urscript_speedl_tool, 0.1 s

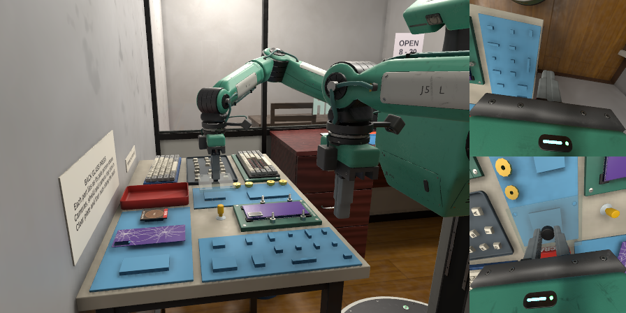R -59 301 887, 0 100 0, 15 0 -99, 22. L 180 240 506, -1 100 0, 16 0 -99, 0. Base. Camera 377, 0 27 96, 100 1 0

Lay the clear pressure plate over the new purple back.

speedl(in_tool([0.117, 0.108, -0.010, 0.00, 0.00, 0.00]), a=5) # right
rq_move(226) # right
speedl(in_tool([0.000, 0.000, 0.000, 0.00, 0.00, 0.00]), a=5) # left
rq_move(254) # left
set_base([0.000, 0.000, 0.00])
